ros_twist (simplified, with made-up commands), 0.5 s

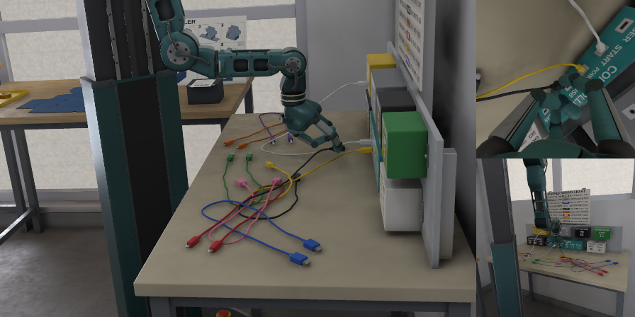R 282 360 60, 33 55 -77, 39 66 64, 23, tips 0 29 106, 13 8 150, -13 8 150. Base. Camera 1424 -544 554, -83 46 -33, 51 86 -7

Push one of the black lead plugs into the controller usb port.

twist: {linear: {x: 0.049, y: 0.063, z: -0.043}, angular: {x: 0.00, y: -0.01, z: -0.20}}
gripper: {position: 0.009}
thumb: {thumb_x: 0.000, thumb_y: 0.000, thumb_z: 0.000}
index: {index_x: 0.000, index_y: 0.000, index_z: 0.000}
middle: {middle_x: 0.000, middle_y: 0.000, middle_z: 0.000}
cmd_vel: {linear: {x: 0.000, y: 0.000}, angular: {z: 0.000}}
